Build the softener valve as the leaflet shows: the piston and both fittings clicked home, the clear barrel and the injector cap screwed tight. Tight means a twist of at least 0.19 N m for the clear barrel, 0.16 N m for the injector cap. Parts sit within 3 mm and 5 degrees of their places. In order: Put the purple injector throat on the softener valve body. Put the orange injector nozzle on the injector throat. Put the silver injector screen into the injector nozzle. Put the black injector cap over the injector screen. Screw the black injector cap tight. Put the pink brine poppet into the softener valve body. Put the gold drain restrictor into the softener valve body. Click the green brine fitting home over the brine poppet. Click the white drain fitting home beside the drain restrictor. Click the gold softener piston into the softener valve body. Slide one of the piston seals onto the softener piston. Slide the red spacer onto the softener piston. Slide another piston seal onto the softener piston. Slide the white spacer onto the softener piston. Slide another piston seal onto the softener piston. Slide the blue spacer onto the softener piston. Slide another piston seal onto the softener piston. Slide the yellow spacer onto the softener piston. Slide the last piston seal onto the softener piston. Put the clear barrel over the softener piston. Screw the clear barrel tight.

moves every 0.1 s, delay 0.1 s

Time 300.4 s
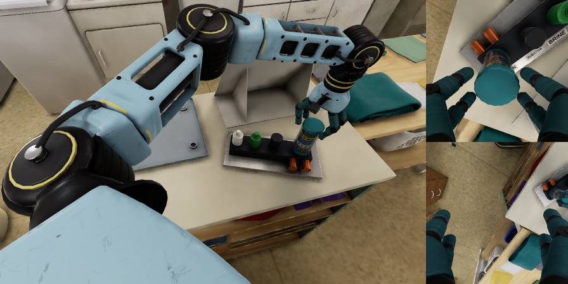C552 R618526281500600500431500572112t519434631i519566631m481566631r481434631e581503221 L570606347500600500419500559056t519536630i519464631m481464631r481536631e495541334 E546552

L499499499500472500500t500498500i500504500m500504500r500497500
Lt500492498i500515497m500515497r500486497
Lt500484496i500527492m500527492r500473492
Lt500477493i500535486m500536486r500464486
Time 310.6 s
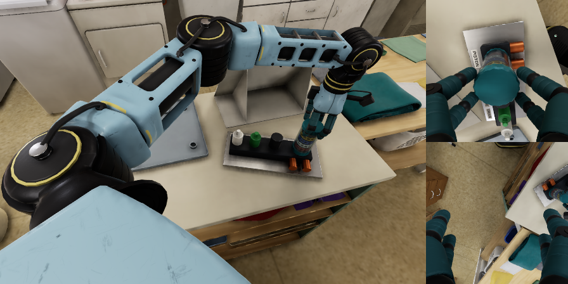C552 R618526281500600500431500572112t519434631i519566631m481566631r481434631e581503221 L570607347500600500470500405052t520534630i519466631m481465631r481535631e494546334 E546552

Li500499500
Lt499499500
Lt500499501
Lt500500501
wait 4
L500499499
hold
hold
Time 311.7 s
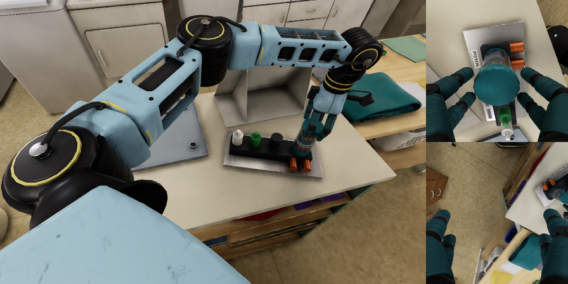C552 R618526281500600500431500572112t519434631i519566631m481566631r481434631e581503221 L570607347500600500470500405057t519537631i519463631m481463631r481536631e495546334 E546552

hold
L499485499
L497470499
L487457499
L473454498
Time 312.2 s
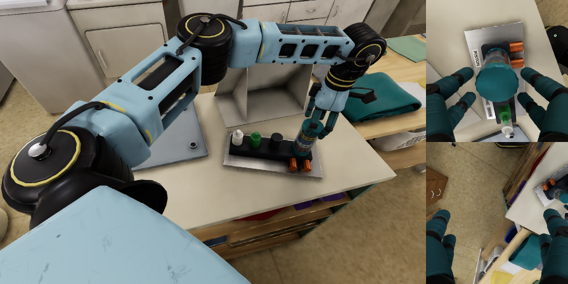C552 R618526281500600500431500572112t519434631i519566631m481566631r481434631e581503221 L570602347500600500470500405057t519537631i519463631m481463631r481536631e493543335 E546552

L455463497
L440476497
L431486497
L429491497
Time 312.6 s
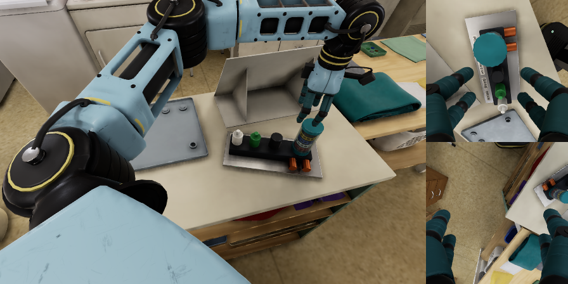C552 R618526281500600500431500572112t519434631i519566631m481566631r481434631e581503221 L556590346501600501469501405057t519537631i519463631m481463631r481536631e476539341 E546552

L438493496
L452495496
L471497497
L486499498
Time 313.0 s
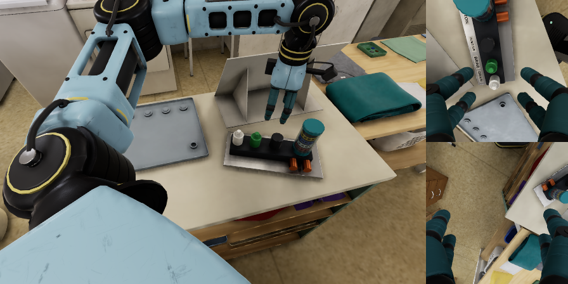C552 R618526281500600500431500572112t519434631i519566631m481566631r481434631e581503221 L537588345501600501470501405057t519537631i519463631m481463631r481536631e460539342 E546552

hold
hold
hold
L499499498
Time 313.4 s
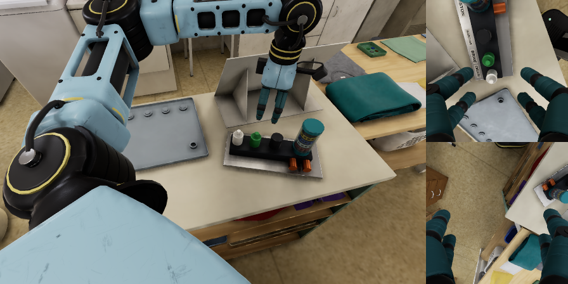C552 R618526281500600500431500572112t519434631i519566631m481566631r481434631e581503221 L535588345500600500470500405057t519537631i519463631m481463631r481536631e458540342 E546552

hold
hold
hold
hold
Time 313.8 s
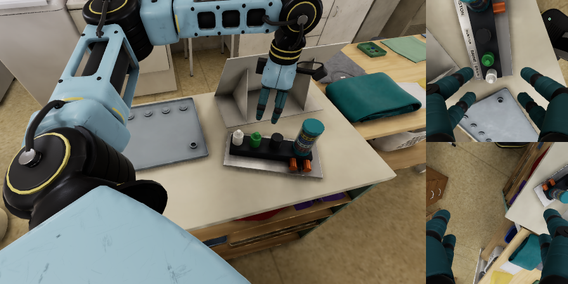C552 R618526281500600500431500572112t519434631i519566631m481566631r481434631e581503221 L535588345500600500470500405057t519537631i519463631m481463631r481536631e459540342 E546552

hold
hold
hold
hold
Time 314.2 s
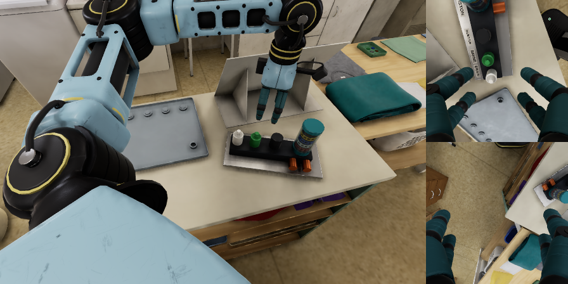C552 R618526281500600500431500572112t519434631i519566631m481566631r481434631e581503221 L535588345500600500470500405057t519537631i519463631m481463631r481536631e458540342 E546552

hold
hold
hold
hold
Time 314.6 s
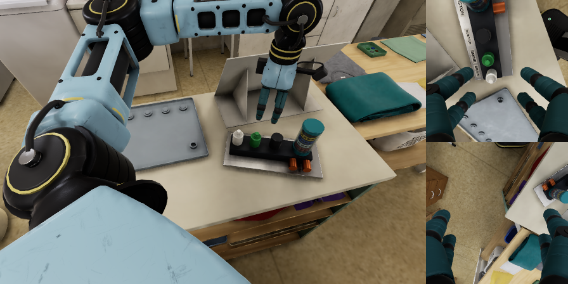C552 R618526281500600500431500572112t519434631i519566631m481566631r481434631e581503221 L535588345500600500470500405057t519537631i519463631m481463631r481536631e458540342 E546552

done
